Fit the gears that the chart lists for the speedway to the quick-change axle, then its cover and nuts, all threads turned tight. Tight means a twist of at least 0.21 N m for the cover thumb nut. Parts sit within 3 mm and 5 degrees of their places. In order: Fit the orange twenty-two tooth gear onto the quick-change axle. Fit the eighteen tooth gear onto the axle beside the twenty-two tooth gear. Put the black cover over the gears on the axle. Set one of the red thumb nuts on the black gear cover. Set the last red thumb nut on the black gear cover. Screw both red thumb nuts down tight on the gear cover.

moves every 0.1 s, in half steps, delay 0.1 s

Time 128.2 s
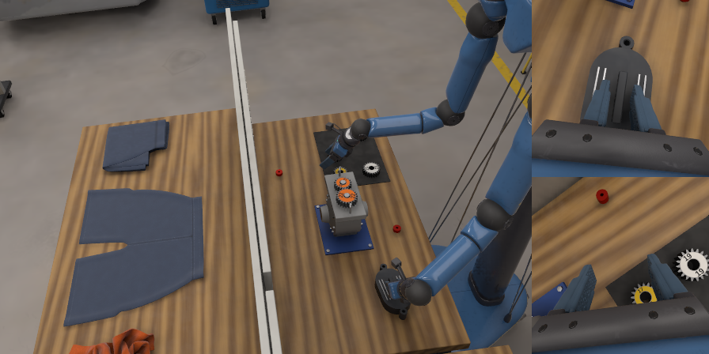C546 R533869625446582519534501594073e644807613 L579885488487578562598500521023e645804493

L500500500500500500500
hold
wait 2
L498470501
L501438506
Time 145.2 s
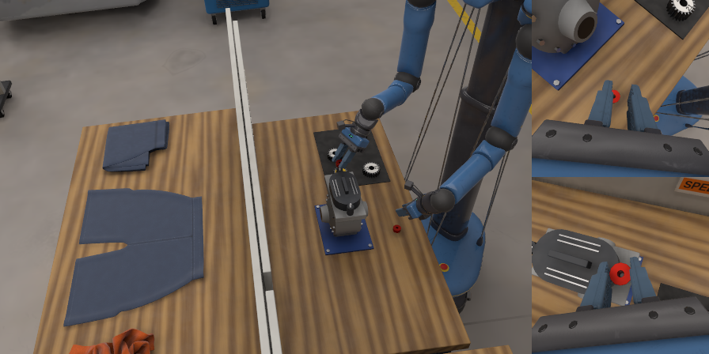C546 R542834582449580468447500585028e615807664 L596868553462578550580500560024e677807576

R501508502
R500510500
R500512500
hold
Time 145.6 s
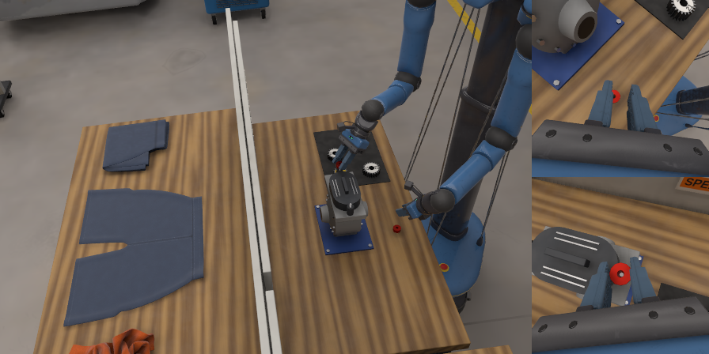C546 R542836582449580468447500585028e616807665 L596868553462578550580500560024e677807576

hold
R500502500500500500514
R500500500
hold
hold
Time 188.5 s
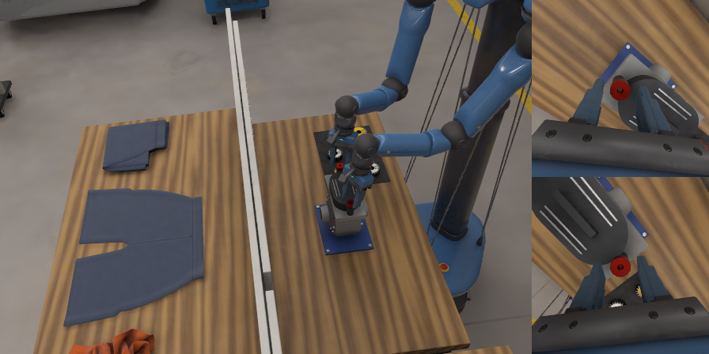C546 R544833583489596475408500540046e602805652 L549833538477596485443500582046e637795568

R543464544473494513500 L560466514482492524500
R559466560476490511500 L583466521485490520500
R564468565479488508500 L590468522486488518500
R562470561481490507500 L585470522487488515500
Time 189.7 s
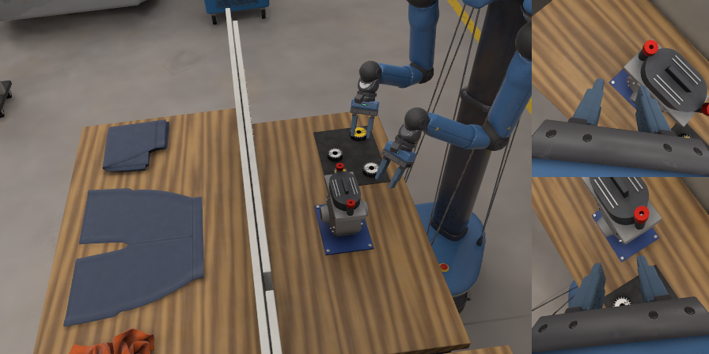C546 R563821603484584449405500530046e631806677 L576821545459584464434500575046e671807579

hold
R501500502
L500500500
hold
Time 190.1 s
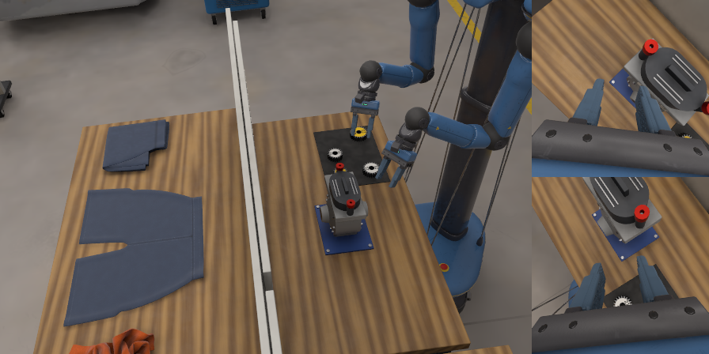C546 R564821604483584449405500530046e631805677 L576821545459584464434500575046e671807579

R500500500
hold
hold
hold
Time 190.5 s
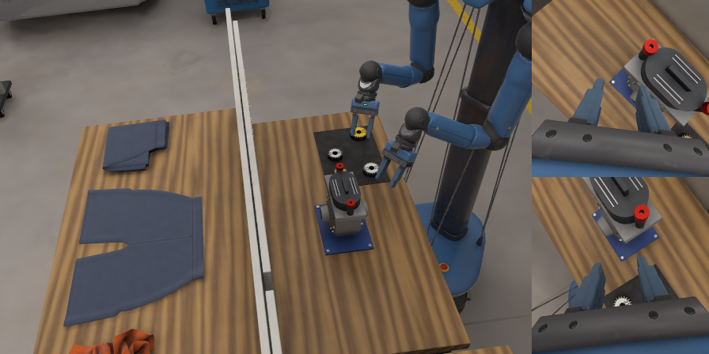C546 R564821604483584449405500530046e631805678 L576821545459584464434500575046e671807579

hold
hold
hold
hold
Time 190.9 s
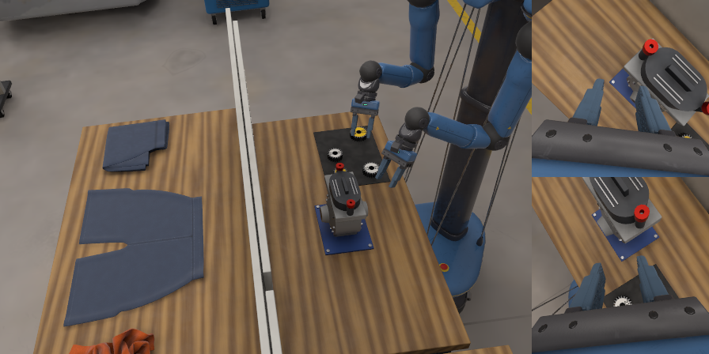C546 R564821604484584449405500530046e631805678 L576821545459584464434500575046e671807579

done
